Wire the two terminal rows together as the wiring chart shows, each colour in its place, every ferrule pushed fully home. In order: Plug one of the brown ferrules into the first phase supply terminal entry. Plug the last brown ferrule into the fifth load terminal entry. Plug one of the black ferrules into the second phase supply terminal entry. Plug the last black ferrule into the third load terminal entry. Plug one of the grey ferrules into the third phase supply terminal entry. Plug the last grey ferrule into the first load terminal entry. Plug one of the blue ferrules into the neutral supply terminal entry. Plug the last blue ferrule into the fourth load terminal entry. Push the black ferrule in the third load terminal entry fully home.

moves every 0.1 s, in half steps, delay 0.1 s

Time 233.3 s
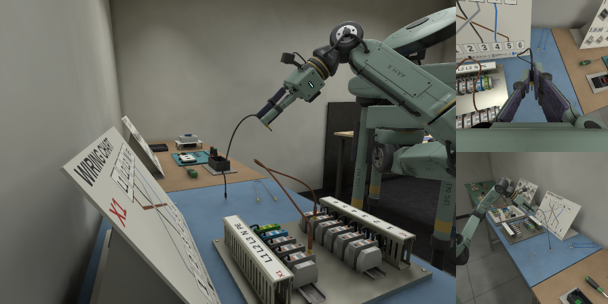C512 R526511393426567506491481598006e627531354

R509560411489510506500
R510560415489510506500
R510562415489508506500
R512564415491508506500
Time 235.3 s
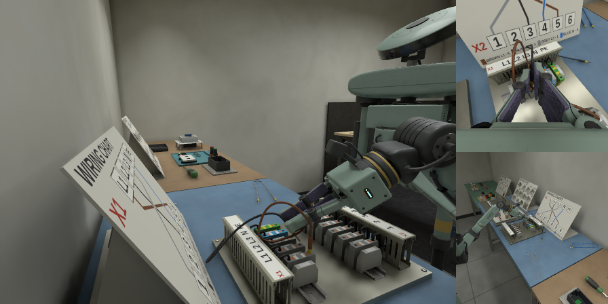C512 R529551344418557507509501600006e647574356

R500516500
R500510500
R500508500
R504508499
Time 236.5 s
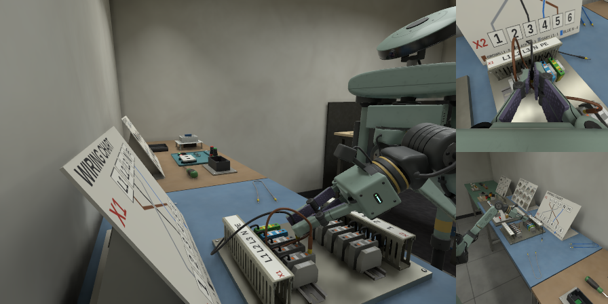C512 R533552344417556506508501600007e650576357

hold
hold
hold
hold
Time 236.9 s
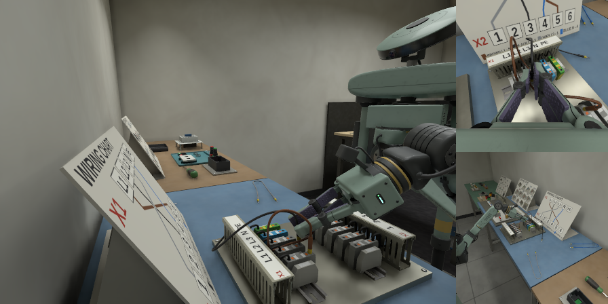C512 R533552344418557506508501600006e650576357

R504504499
R506506501
R504508501
R502512502
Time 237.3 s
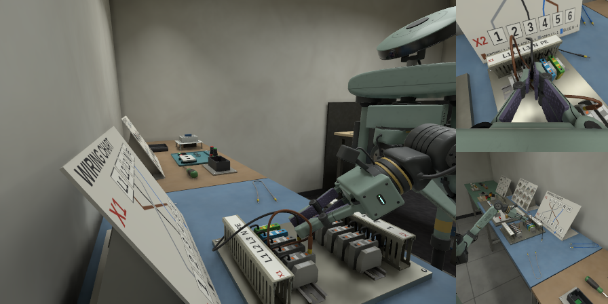C512 R534553344418556506508501600006e651577357

R502516500
R502522500
R502526500
R500528500
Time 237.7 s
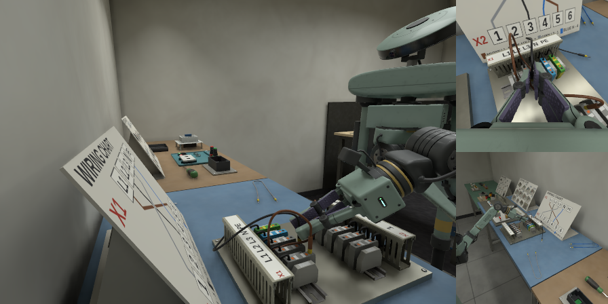C512 R534554344417556506508501600006e651578358

R500526500
R498528500
R498530500
hold
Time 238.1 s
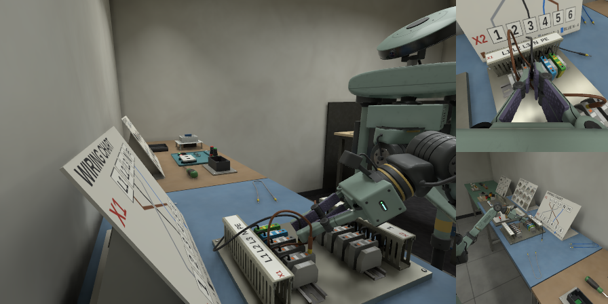C512 R534555343416555506508502600006e652580359

R496530501
hold
hold
R496518501
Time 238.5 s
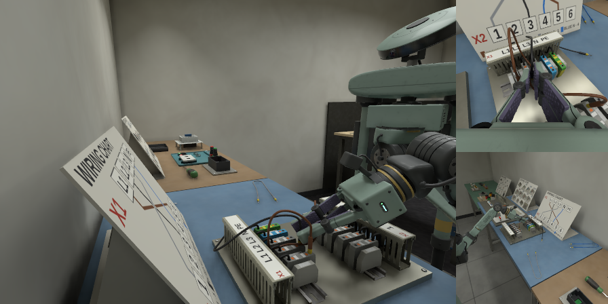C512 R534555343417555506508502600006e652580359

R498508500
R498502500
R498496502
hold
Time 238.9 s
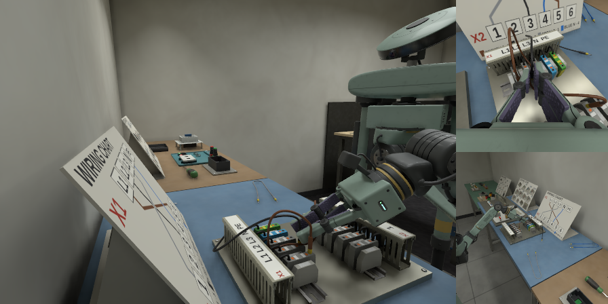C512 R534555343418557507508501600006e651578358

R500496502
hold
hold
R500500500500500500500
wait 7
R500500500500500500514
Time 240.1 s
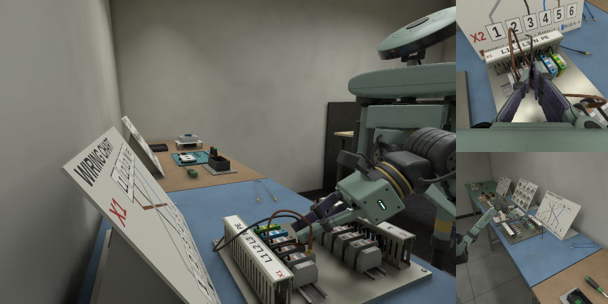C512 R534555343419558506508501600006e651577358

R500500500500500500510
hold
hold
hold
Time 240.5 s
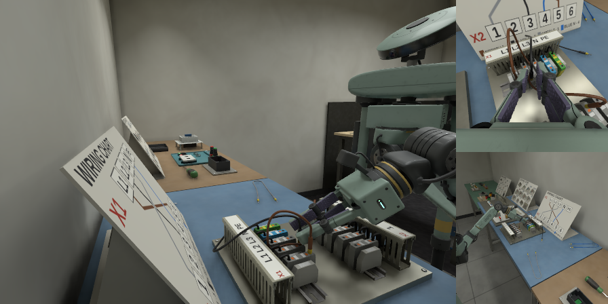C512 R534555344419558506508501600016e651577358

hold
R506492499
R514482498
R524462498502502500500
R530444499501502496500
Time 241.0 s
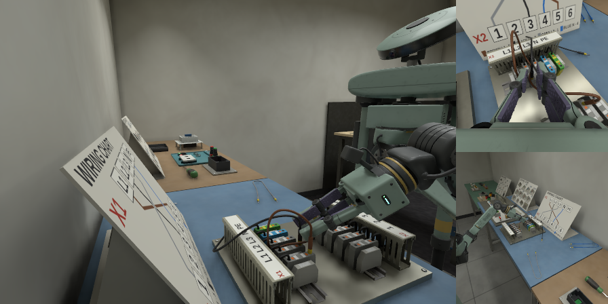C512 R537551343419558507509500600016e652575357

R528422497500500488500
R522412500499498480500
R511410506498496474500
R499422516497490472500
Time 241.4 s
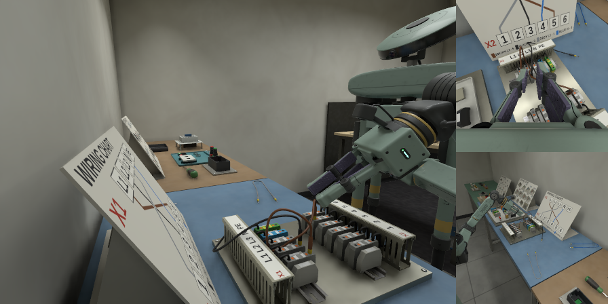C512 R542533343427568506507500600016e650554352

R481446534496476474500
R466478552492462479500
R453506567491452485500e456434505
R448524574492448491500e444450507
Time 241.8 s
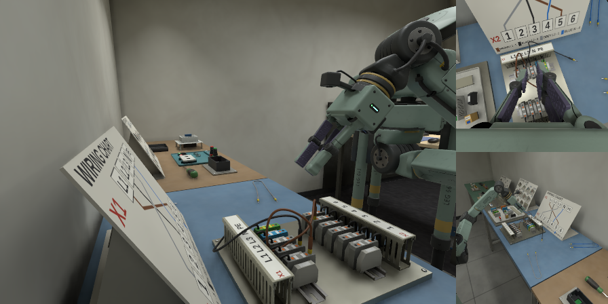C512 R535526354441579485482505598016e642534352

R447534572500450498500e443460510
R449538570507454505500e439470512
R453542569515458506500e437488511
R453546571523460504500
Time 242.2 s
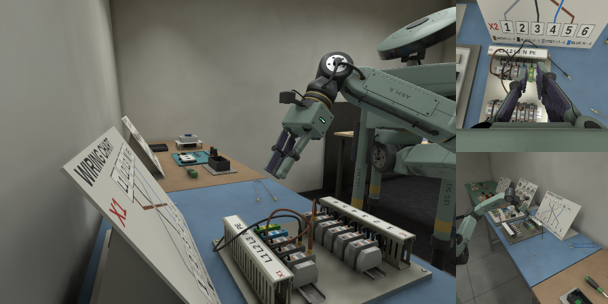C512 R524535369448580469449501586016e628528355

R458548564530462495500
R459550560534464488500e427482525
R463550557537464479500e430472530
R467550554536464476500e431470534
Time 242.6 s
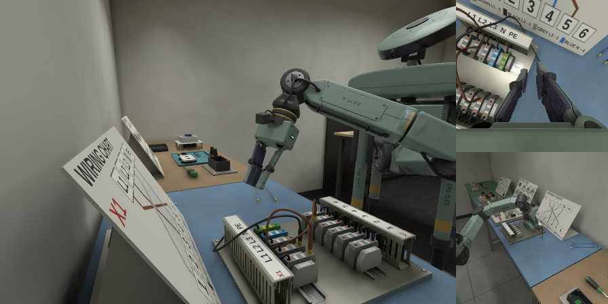C512 R515545383464590477426488566016e612524360

R468552552534464472500e431474538
R472552547531464470500
R475550543526466471500
R478548538522470474500e445498536
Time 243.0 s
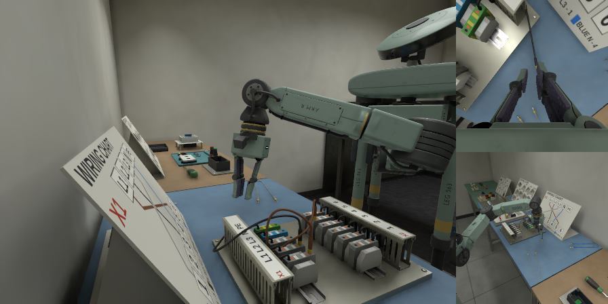C512 R509557393489599492409493541016e596522368

R484534527515476481500e466494526
R492518515508484488500e478500516
R497510507
R498504500502498500500
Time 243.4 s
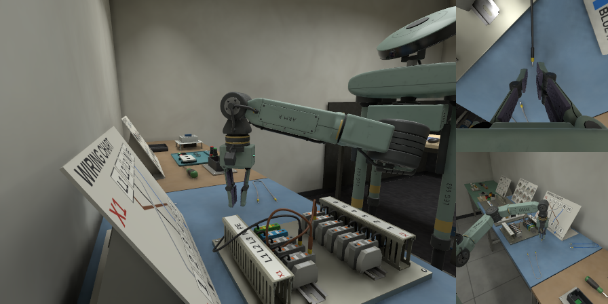C512 R506562397500600500404501529016e590522372

hold
hold
R499506492500500500518
R495512485
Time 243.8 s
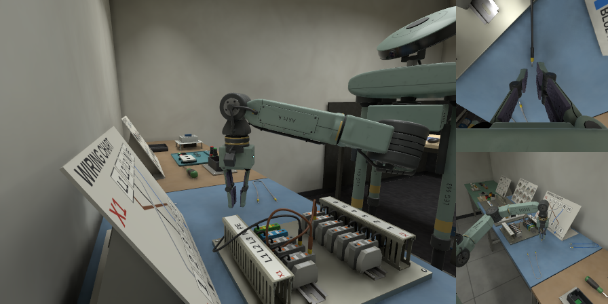C512 R506562397500600500404500528016e591522372

R492520475
R491526471
R491528471
R492528475
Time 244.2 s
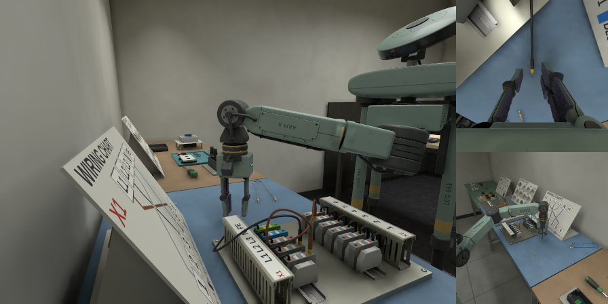C512 R504568391500600500404500528034e590525371

R495520485
R497512492
hold
hold
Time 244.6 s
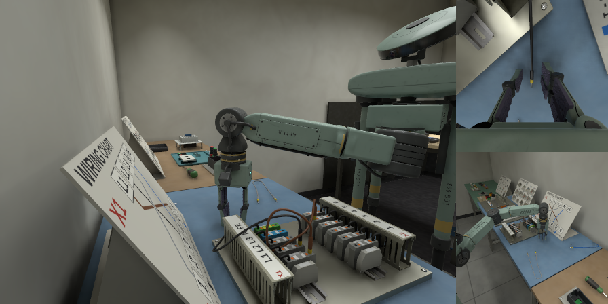C512 R503571389500600500404500528034e590527371

hold
R500500500500502500466
hold
R500500500500500500500
hold
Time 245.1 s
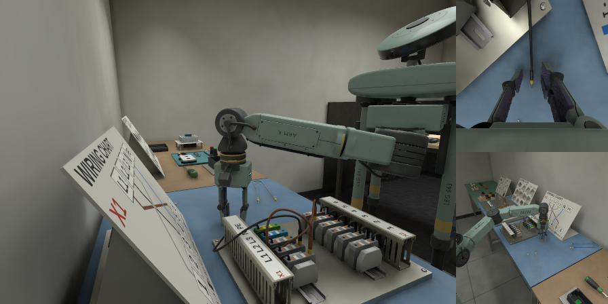C512 R503571389500600500404500529034e590527371

hold
hold
hold
hold
hold
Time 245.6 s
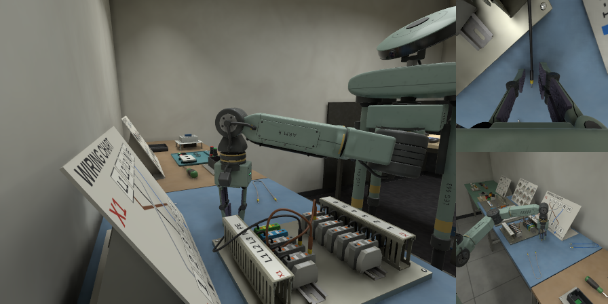C512 R503571389500600500404500529017e590526371

hold
hold
hold
hold
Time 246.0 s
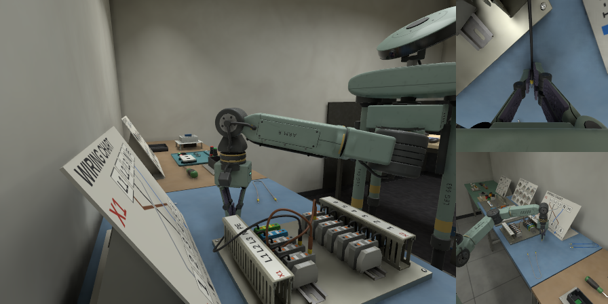C512 R503571389500600500404500529005e590526371

hold
R500490500
R500478500
R497464494497504507500
R492452487494508513500
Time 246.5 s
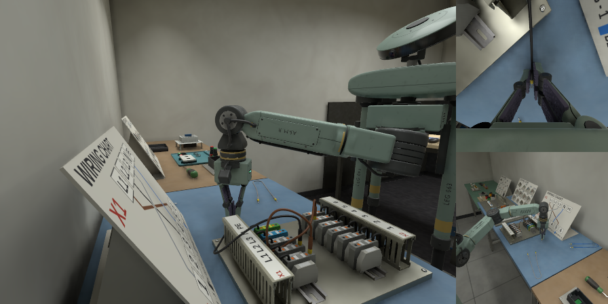C512 R503568389500600500404500529005e591524371

R484440478491514520500
R477434471486518527500
R474436464483522531500
R473436458480524536500
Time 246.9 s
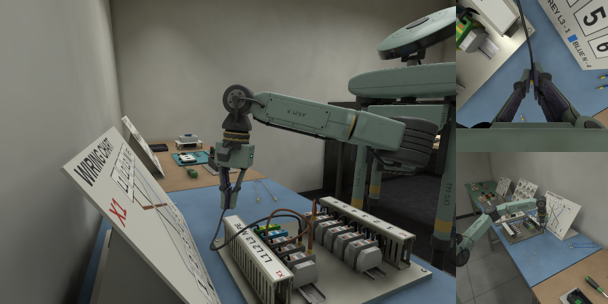C512 R499554383482598492410487541005e596518369

R474436456477526534500
R478430453477528530500
R488428451477528522500
R498428452479528518500
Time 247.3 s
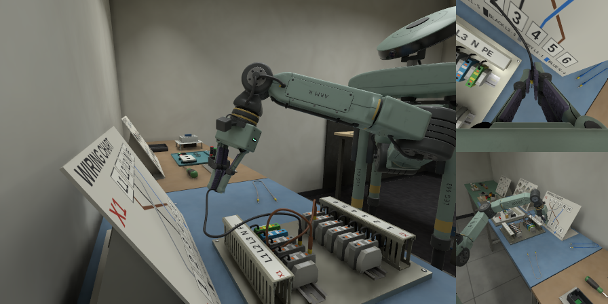C512 R494540373458589483425476561005e605514366

R517434455478526514500
R536448463481524509500
R558466472483522505500
R576484479486518500500e575508473
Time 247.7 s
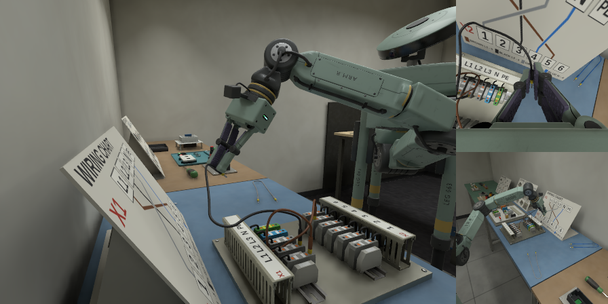C512 R499526364446582479440480578005e617512362

R591494487488516500500e584514471
R600500489489514498500e593514476
R600504491491514497500e592520480
R598510491491512497500
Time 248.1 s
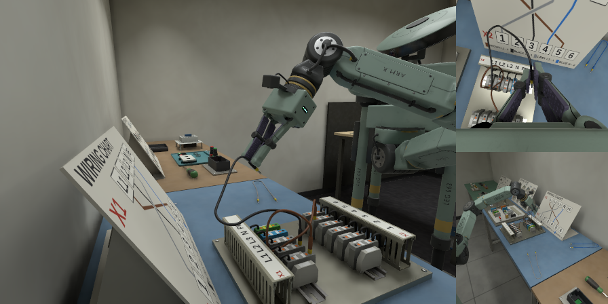C512 R520525361443579478450488586005e637516357

R600514491492512499500
R600520493492512499500
R596524494492510499500
R592530492492508501500
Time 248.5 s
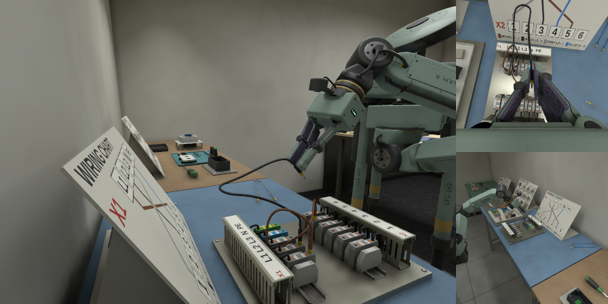C512 R541528360440577477458495591005e658524356

R582538492492508503500
R566548493493506505500
R539554493493504507500
R513556492495504507500
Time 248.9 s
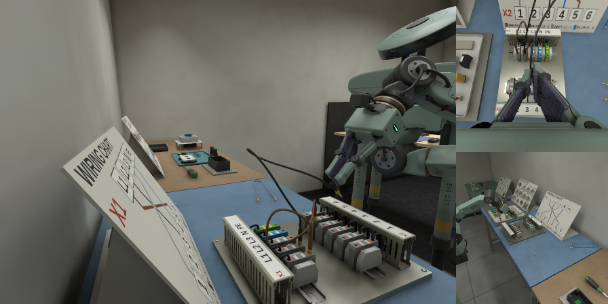C512 R557537358436573475463499593000e676537358

R488552488497502507500
R500486502502498498500
hold
hold
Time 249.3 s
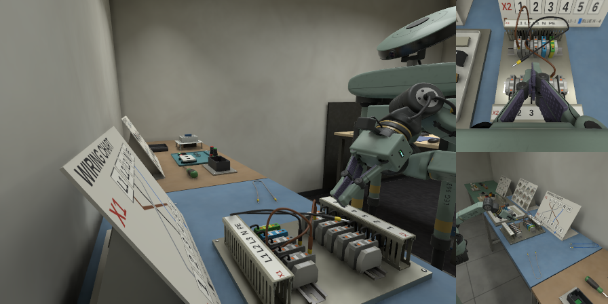C512 R558539358435571474464500593000e676538358

hold
hold
hold
hold
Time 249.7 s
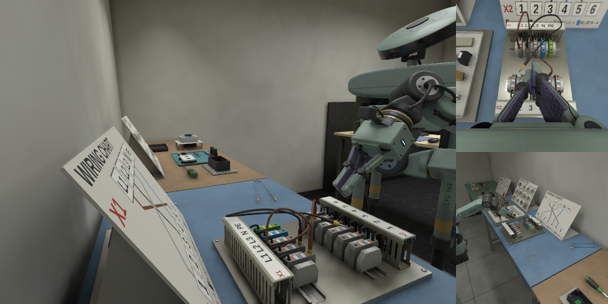C512 R558539358435572475464500593000e676538358

hold
hold
hold
hold
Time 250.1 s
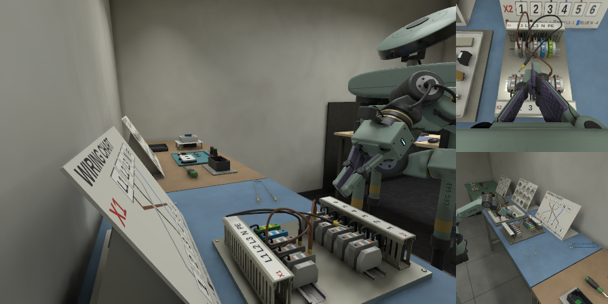C512 R558539358435572475464500593000e676538358

hold
R500500498499504496522
R495502497498508488500
R491504493496514478500
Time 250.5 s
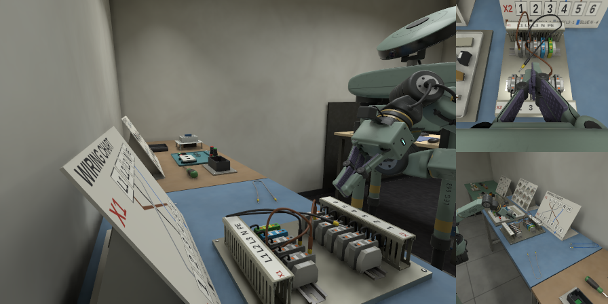C512 R558539357436573476465501594000e675537358

R488506490495518470500
R485506486496524464500
R483508485497528460500
R483510485499530460500
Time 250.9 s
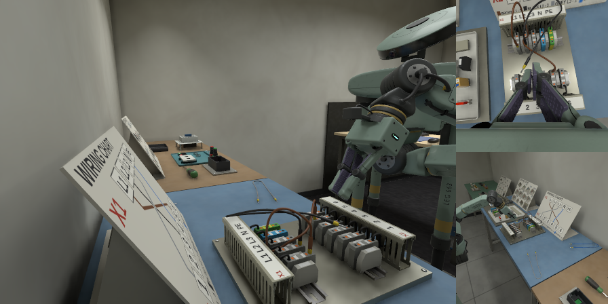C512 R555541355452586482482510598008e663527356

R483510485501530461500
R483510485501530461500
R483512485503530461500
R484516487504530465500
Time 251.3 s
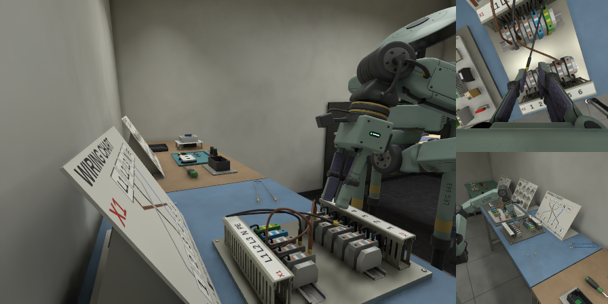C512 R551543352477597492509510599022e646519356

R484518487507528468500e433468511
R484522491506522477500e449472513
R485524494503516483500e459492507
R486524498501508492500
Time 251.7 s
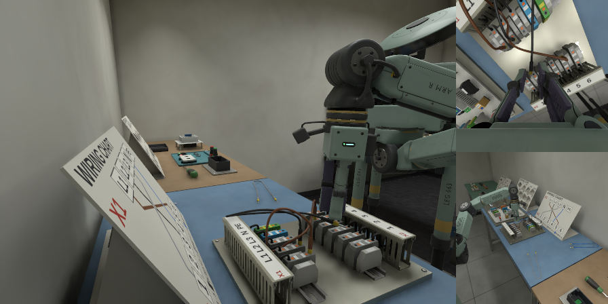C512 R548547349497600500529501596022e634515357

R486520502
R489512504500500500500
R492504503
hold
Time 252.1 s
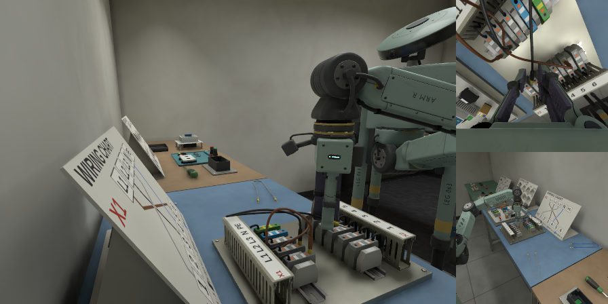C512 R545551350500600500531500595022e631516357

hold
hold
hold
R500500500500500500478
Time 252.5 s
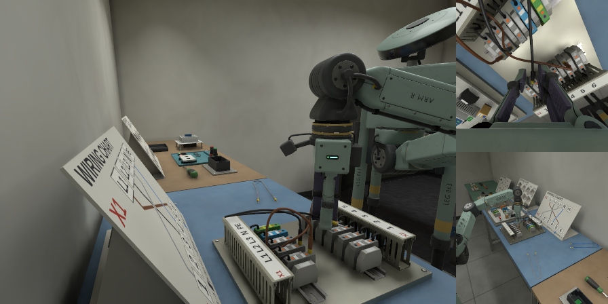C512 R545551350500600500531500595022e631516357

hold
hold
hold
hold
